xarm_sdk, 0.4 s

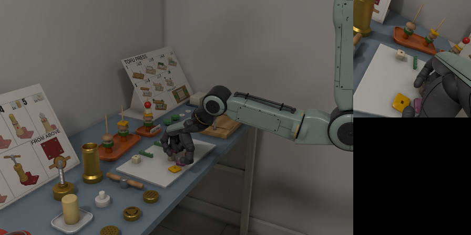R 489 3 45, 5 9 -99, 93 -36 2, 26, tips 22 25 129, 22 87 130, 8 52 89, -13 49 80. Camera 38 876 577, 43 -83 -36, -89 -46 0
arm.set_servo_cartesian([489.3, 3.5, 44.6, 179.0, -5.9, 68.9])
arm.set_gripper_position(191)
arm.move_thumb(22.1, 24.9, 128.9)
arm.move_index(22.1, 87.5, 130.3)
arm.move_middle(8.1, 52.3, 89.0)
arm.move_ring(-13.3, 48.7, 80.0)

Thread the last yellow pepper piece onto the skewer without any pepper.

arm.set_servo_cartesian([491.3, 10.2, 14.1, 179.3, -6.1, 68.9])
arm.set_gripper_position(193)
arm.move_thumb(22.7, 24.8, 129.3)
arm.move_index(21.6, 87.4, 130.4)
arm.move_middle(8.1, 52.1, 88.5)
arm.move_ring(-13.3, 48.7, 80.1)
